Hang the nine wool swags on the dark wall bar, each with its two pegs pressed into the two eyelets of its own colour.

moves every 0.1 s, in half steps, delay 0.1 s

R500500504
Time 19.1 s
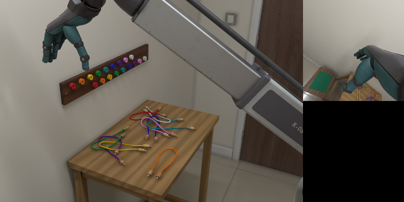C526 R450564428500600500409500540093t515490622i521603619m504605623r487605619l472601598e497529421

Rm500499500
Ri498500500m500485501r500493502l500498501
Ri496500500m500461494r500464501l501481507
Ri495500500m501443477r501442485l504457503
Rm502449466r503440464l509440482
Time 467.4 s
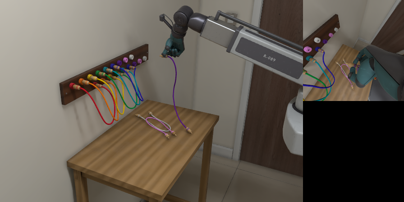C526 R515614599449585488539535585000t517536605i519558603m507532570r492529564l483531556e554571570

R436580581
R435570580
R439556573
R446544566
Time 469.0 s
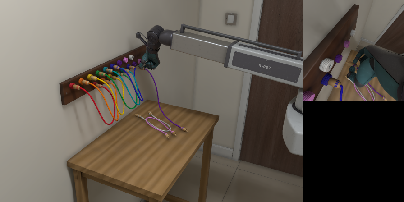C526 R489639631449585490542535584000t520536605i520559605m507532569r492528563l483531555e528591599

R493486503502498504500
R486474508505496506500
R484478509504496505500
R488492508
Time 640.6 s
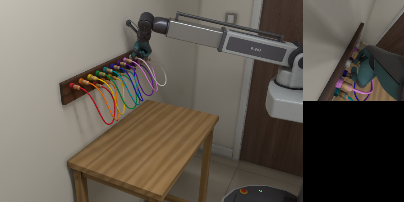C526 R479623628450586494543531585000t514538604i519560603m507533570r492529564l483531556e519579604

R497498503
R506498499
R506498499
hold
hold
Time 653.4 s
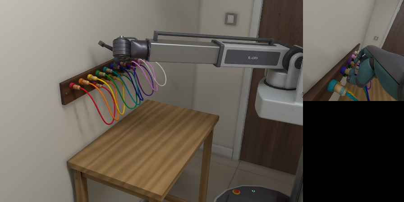C526 R465614591466581548540466585005t517529605i518564604m507534574r492530570l483531560e498588549

R578450463t500499500r500501503l500501508
R590464457r500501503l500500505
R594476456i500501500m500501503r500500502l500500504
R596488455r500500502l500500503
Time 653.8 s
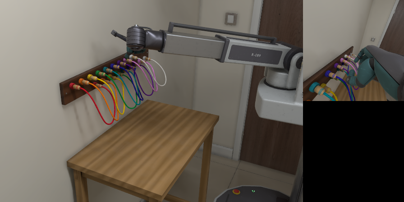C526 R483602582465581548539466585011t517526604i517569605m506536585r491532576l482532568e518578541

R592496457
R578500463r500500501
R551502477500500500500m500500501
R521502493l500501501
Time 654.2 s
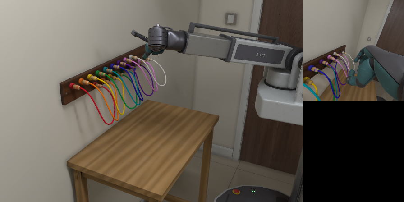C526 R499601573465581548539466585012t517526604i517570605m506536586r491532578l482532569e531578536

hold
hold
hold
hold
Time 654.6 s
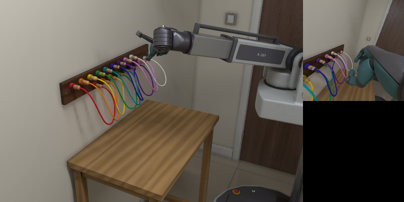C526 R502601572465580548539466585011t517526604i517570605m506536587r491532578l482532570e534578535

hold
hold
hold
hold
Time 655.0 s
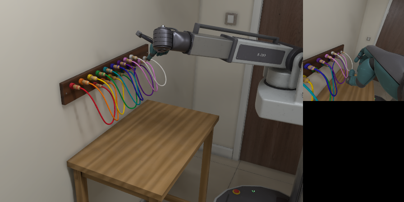C526 R502601572465581548539466585011t517526604i517570605m506536587r491532578l482533570e534578535

hold
hold
hold
hold
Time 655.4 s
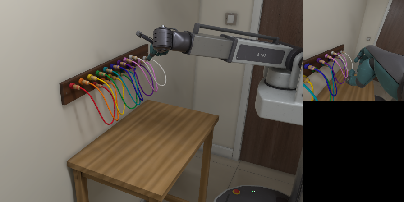C526 R502601572465581548539466585011t517526604i517570605m506536587r491532578l482533570e534578535

done
